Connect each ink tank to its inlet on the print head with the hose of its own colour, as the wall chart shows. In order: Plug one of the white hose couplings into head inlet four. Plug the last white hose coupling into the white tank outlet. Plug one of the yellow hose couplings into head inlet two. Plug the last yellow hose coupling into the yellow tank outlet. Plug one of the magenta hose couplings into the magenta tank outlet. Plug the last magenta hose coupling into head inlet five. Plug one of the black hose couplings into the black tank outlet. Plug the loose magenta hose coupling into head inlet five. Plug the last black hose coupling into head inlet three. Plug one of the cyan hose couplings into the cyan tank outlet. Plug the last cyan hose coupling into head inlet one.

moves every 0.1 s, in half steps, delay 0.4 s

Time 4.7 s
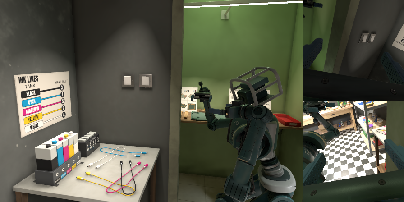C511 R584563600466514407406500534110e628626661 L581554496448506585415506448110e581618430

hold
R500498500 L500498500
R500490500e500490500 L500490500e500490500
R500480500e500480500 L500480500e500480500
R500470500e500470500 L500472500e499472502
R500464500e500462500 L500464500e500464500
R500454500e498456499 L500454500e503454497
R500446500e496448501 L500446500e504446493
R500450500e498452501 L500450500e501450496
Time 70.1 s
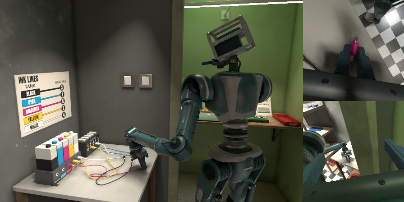C511 R596502609411514456456500590110e671564622 L489641513528594519555500416013e527587450

L500476500496500513500
L498454499494498527500e520490483
L496436501491496537500e522488482
L488428511488484540500e509494492
L476432526489470538500
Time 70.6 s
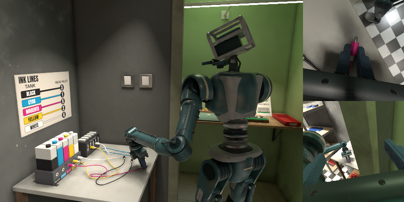C511 R596502609411514456456500590110e671564622 L489640513525595518555501416013e528586449

L458458542495454524500
L449486554503442509500
L443502558510438501500
L443504560510438501500
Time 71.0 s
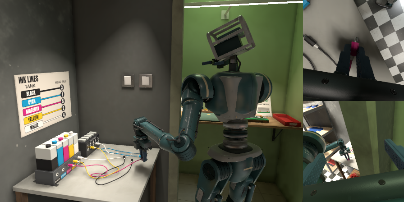C511 R596502609411514456456500590110e671564622 L487627515498599512560510421013e530586447

L443502560510438501500
L443502560512436501500
L445502559515438500500
L445502559515438500500
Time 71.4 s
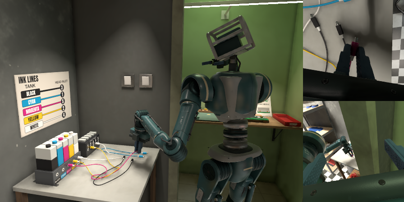C511 R596502609411514456456500590110e671564622 L476624526487598511586517453013e520593460

L445500559515438500500e484526583
L445500559515440500500
L445502559516440501500
L443502560516438501500
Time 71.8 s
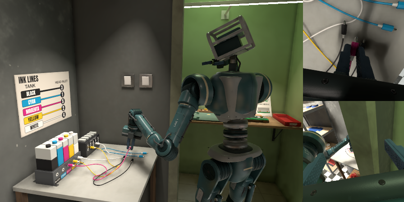C511 R596502609411514457456500590110e671564622 L465624537482598512598519492013e515598472

L444502561519440499500
L443500560519440499500
L436500567516440501500
L428500575513438500500
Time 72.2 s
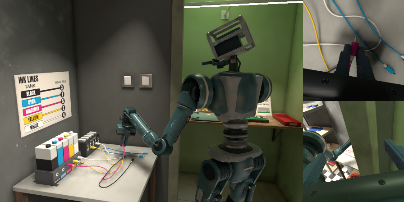C511 R596502609411514457456500590110e671564622 L453624549476596513591517539013e512603490

L422502579511440499500
L419504578510442501500
L429516564510454503500
L441526545508470502500
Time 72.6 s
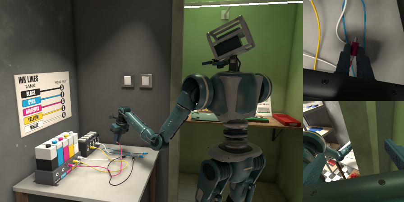C511 R596502609411514457456500590110e671564622 L440624562471595514564508576013e508602508

L462530524504484501500
L479526508
L491516502
hold
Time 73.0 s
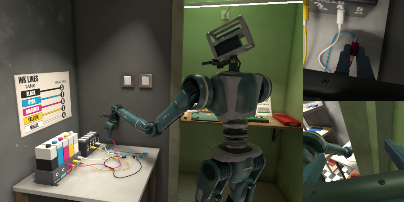C511 R596502609411514457456500590110e671564622 L424626578468594508528502596013e501591529

hold
hold
L493502494
L487504488499500498500
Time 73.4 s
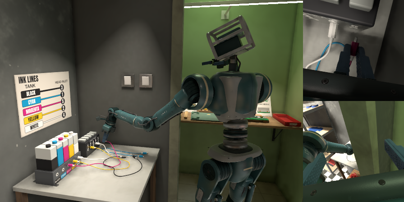C511 R596502609411514457456500590110e671564622 L418631581467594507521500598013e498586534

L484502491
L484500499
L484500504
L484498504
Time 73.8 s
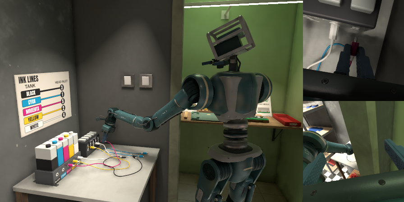C511 R596502609411514456456500590110e671564622 L418631580467594507521500598013e498586533

L484498504
L482498505
L479498506
L477498506
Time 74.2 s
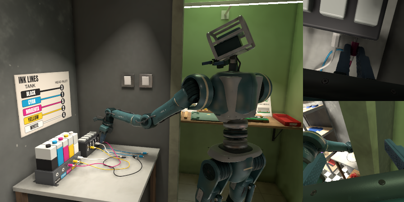C511 R596502609411514456456500590110e671564622 L415632580468595506521501598013e496582535

L475500505
hold
L487498502
L493498502
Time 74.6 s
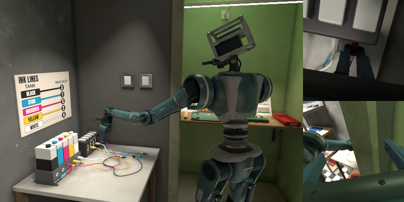C511 R597502609411514456456500590110e671564622 L413631580469595506521501598013e494578536

L498498501
L502498501
L502498499
hold
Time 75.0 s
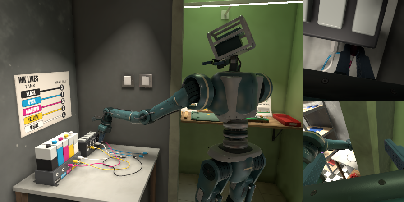C511 R597502609411514457456500590110e671565622 L413632580470595506521501598013e493577537

hold
L502498501
L500500500500500500511
hold
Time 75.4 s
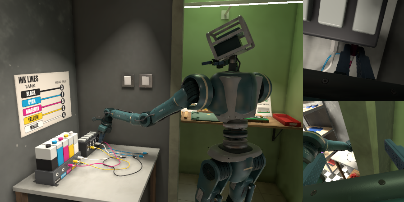C511 R596502609411514456456500590110e671564622 L413632580468594507521500598013e494580536

hold
L500500500
hold
hold
L506490500502500499500
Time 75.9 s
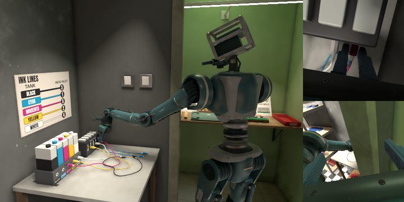C511 R596502609411514456456500590110e671564622 L413631580468594507521500598024e494580536

L516476496502502499500
L534464491502514501500
L553462484498528499500
L565476478491546502500
L570492475487558502500
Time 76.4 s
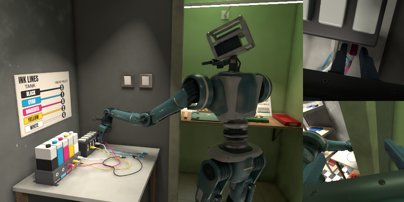C511 R596502609411514456456500590110e671564622 L413630580468594508522499598024e495582534

L573502473484564504500
L571502473484564506500
L571502471484564506500
L571502473484566506500
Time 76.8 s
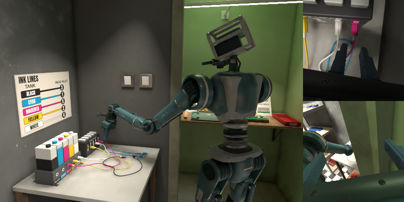C511 R596502609411514456456500590110e671564622 L423623577469594512540502592024e499590527

L564502475484566506500
L557502477482564505500
L547502481480564503500
L540500485481566501500
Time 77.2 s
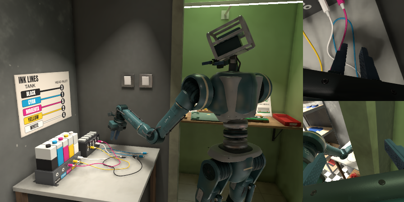C511 R596502609411514456456500590110e671564622 L440623571471594515580515558024e505600510

L536500485481566501500
L536500485483566501500
L536500485483564501500
L536500485483564501500e488484471
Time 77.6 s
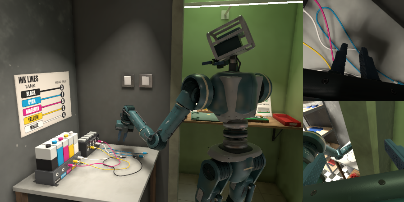C511 R596502609411514456456500590110e671564622 L451624566475596515596523512024e504599499

L536500484485564500500
L536500485485564500500
L536500485487564500500
L536500485488566499500
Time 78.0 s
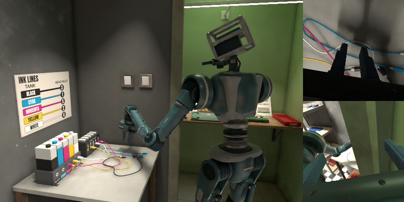C511 R596502609411514456456500590110e671564622 L459623563480597513590523463024e501595491

L536500485488566499500
L536500485490564499500e488480478
L531500486492558498500
L526498489494550498500
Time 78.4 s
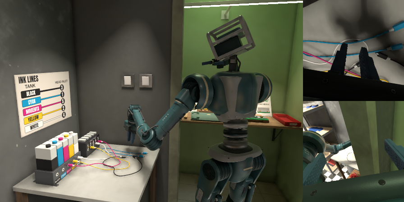C511 R596502609411514456456500590110e671564622 L467624560486598511562517423024e497590485

L519498493496534499500
L512500495499520498500
L505500497499510498500
hold
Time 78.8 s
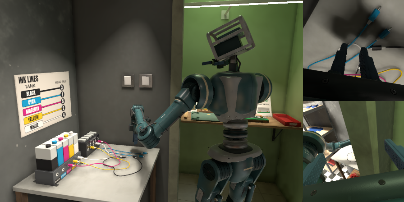C511 R596502609411514456456500590110e671564622 L474623557491599509521510403024e495586480

hold
hold
B499505500
B497512500
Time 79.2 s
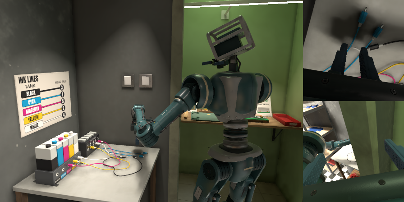C511 R596502609411514456456500590110e671564622 L476623556493599508508509401024e494584479

B495520500
B494526500
B494531500
B494532500
B494530500
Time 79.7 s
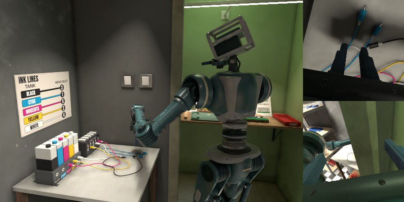C511 R594502607411514456456500590110e667565620 L474623554493599508508509401024e490584477

B494525500
B496517500
B498510500
hold
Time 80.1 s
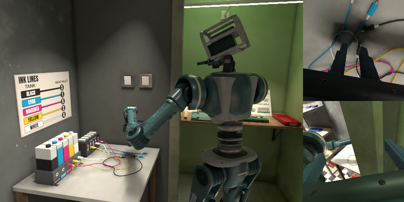C511 R584502600411514456456500590110e659565614 L464623547494599508508509401024e482584471

hold
hold
hold
hold
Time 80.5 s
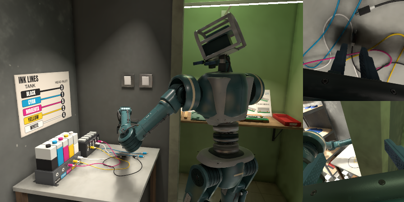C511 R577502595411514456456500590110e652564608 L457623542494599508508509401024e475584465

L498506499499500496500
L496514499499498489500
L490528499499498481500
L486538498497498474500
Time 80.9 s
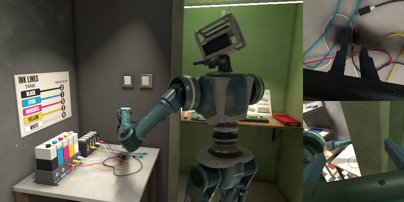C511 R578502595411514456456500590110e653564609 L458623542494599508508509401024e476584465

L486546498497498468500
L490550499495498467500
L500548500496498472500
L508540500496500478500
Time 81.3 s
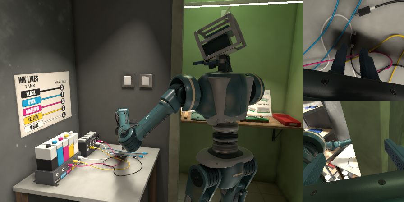C511 R578502595411514456456500590110e652564608 L456628542504600507510507401024e476586467

L510528501497500489500
L506516502499500498476
L501508502
L500504506
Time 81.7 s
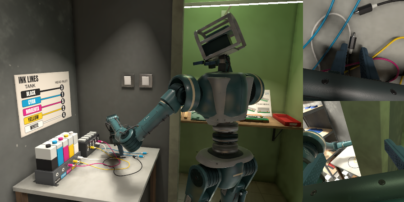C511 R578502595411514457456500590110e652564608 L455638542526596504512501401024e476588473

hold
hold
hold
L498492499502500507500
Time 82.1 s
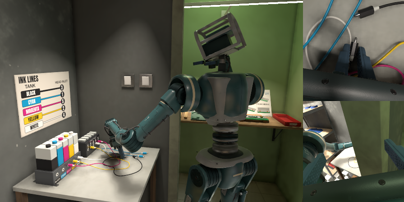C511 R578502595411514457456500590110e652564608 L456640543529596504512500401013e476589475

L498478499504500514500
L498456499507498525500
L499438498508496536500e502486459
L491430487507484540500e505484454
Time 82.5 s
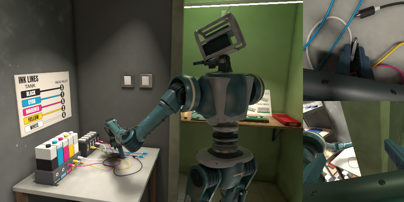C511 R578502595411514456456500590110e652565608 L456640543529596503512500401012e476589475

L482436476506468535500
L473464465504452522500
L466490459502442509500
L466500454502438501500
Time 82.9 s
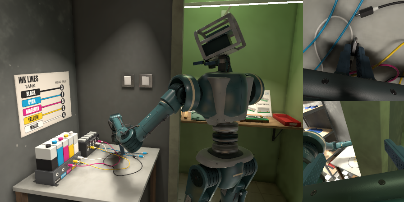C511 R578502595411514456456500590110e652564608 L455630542507599509514508401012e477586466

L464502452502438501500e527520485
L464502452501438502500
L466502454503438503500
L466502454505438504500
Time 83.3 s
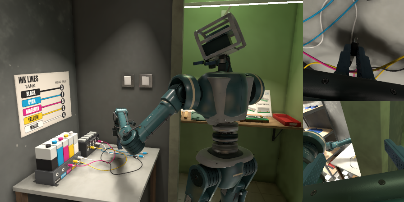C511 R578502595411514456456500590110e652564608 L449624535490599511547514413013e481586459

L466502452506438502500
L464502452508436502500
L464502452507438504500
L465502450509438505500
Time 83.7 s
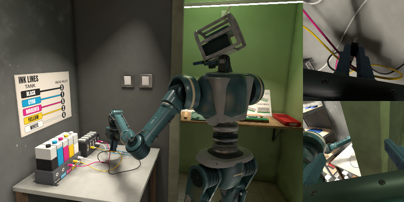C511 R578502595411514456456500590110e652564609 L442624525485598508580517443013e487590456

L465500450509438505500e527522508
L465500450509438505500
L465500450509438505500
L465500448510436507500
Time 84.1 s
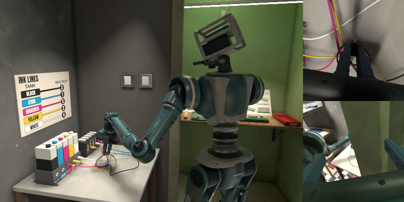C511 R578502595411514456456500590110e652564609 L434624515479598506597522486013e492594455

L464500446510436507500
L460500444515438506500
L455500447517440505500
L443500439521442506500
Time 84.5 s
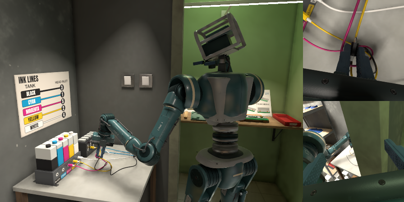C511 R578502595411514457456500590110e652565608 L427624506474596505592523532013e497599458

L432500432524442505500
L426502426526442504500
L427504428524446503500
L433514443520456502500
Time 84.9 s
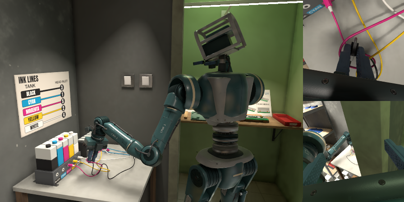C511 R578502595411514456456500590110e652564608 L418624494469595503567520572013e498601462

L444524465514468502500
L461528484506484502500
L476524497
hold
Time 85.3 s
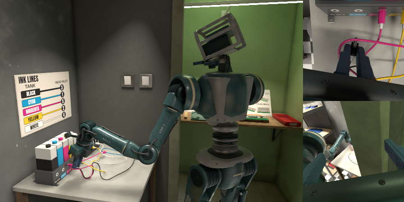C511 R578502595411514456456500590110e652565608 L403625479465593507532504595013e492599466

L497504503
L499500502
hold
hold
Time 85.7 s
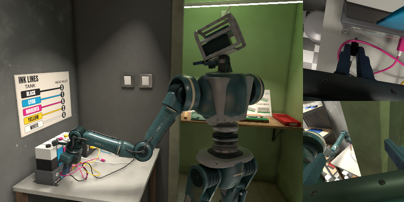C511 R578502595411514456456500590110e652565608 L395631476464593508522500598012e489598468

L494500498
L488500499501498498500
L484500499
L483500501
L484500504
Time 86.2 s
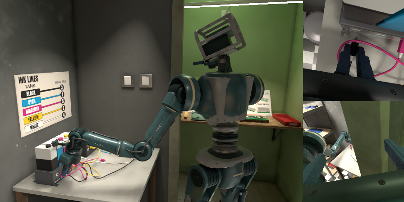C511 R578502595411514456456500590110e652564608 L395631476464593508522500598012e489597468

L484498504
L482500505
L480500504
L477500506
